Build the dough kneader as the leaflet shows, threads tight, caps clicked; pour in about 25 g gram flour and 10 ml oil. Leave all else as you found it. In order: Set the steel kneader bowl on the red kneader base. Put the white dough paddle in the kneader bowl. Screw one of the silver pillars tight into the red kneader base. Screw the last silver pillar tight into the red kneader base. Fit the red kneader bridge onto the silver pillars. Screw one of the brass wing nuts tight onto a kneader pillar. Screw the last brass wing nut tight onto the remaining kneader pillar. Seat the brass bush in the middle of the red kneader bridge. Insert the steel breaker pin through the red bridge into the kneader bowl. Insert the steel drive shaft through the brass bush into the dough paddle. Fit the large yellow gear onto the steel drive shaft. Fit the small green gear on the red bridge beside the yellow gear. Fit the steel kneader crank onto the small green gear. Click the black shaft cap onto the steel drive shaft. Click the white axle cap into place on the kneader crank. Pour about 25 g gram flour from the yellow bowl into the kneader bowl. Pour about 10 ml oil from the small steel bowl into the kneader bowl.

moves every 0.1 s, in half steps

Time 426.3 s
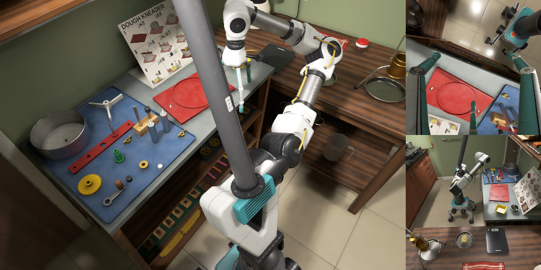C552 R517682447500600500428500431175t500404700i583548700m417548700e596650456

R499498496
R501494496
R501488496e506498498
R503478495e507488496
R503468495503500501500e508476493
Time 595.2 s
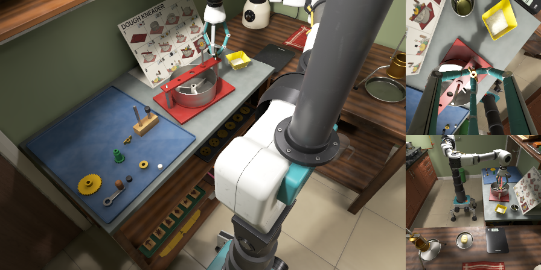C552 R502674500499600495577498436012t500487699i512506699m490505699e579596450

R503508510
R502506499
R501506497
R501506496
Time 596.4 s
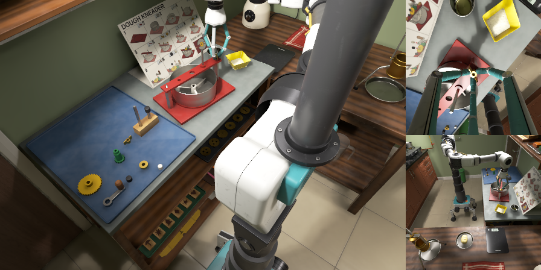C552 R502677501498600493577497436012t500488699i512506699m490505699e577597450

R500502500501500502500i481487491
R500500500501508502500m520486490
R502500499501544502500
R501500497500586500500
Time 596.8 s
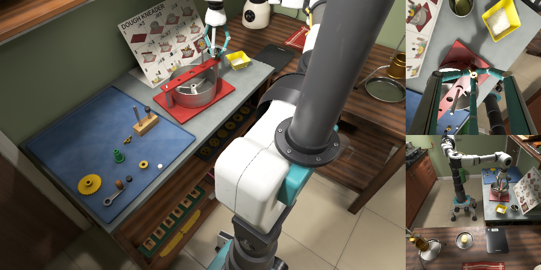C552 R502678501497600494575498434012t500488699i512506699m490505700e578597450

R501500497500620500500
R503500497500634500500e516498497
R503500497500638500500
R503500497500638500500i479489491
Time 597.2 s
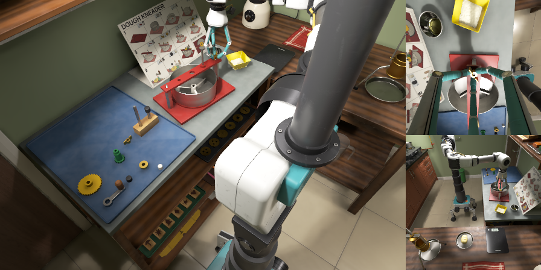C552 R502678501494600497511498401012t500489699i512505699m490506700e581597449

R501500497500638500500
R501500497500638500500
R501500496500638500500t500514495i479490491m520484490
R501500496500638500500e504498499
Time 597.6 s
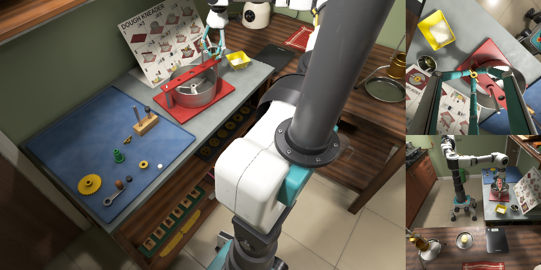C552 R502678501494600502438498421012t500489699i513505699m490506700e583598448

R501500496498638501500
R501500496498640501500i478491492
R499500496500638500500
R499500496500638500500
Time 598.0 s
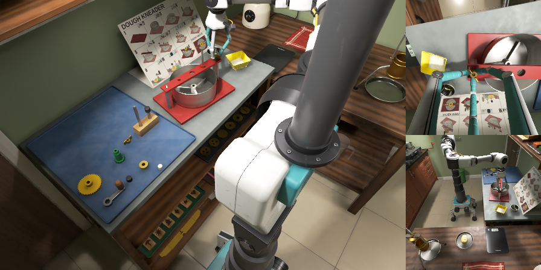C552 R502678501496600505402497479012t500488699i512506699m490506700e583597448

R499500496500638500500e485502505
R499500496500630500500
R501500497500594500500
R501500497500552500500
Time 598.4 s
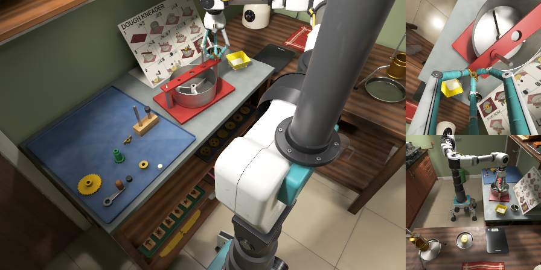C552 R502678501501600506418497558011t500488699i511507699m490505699e581598449

Ri481488491m519485490
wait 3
Rt500508498i490494497m510492496
Rt500501500i500500501m500500501
Rt500499500i501501500m499500500
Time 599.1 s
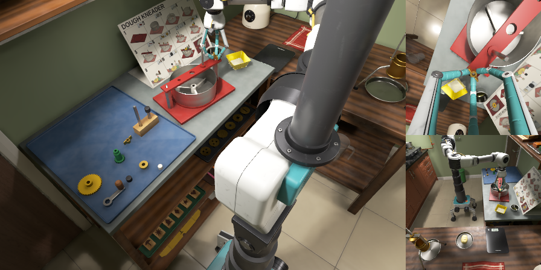C552 R502678501502600506424497564014t500487699i513507700m489506700e580598449

Rt500499499i501501499m499500499
Rt500498499i501501499m498501499
Rt500497500i502501500m498501500
Rt500491500i507504500m491505500
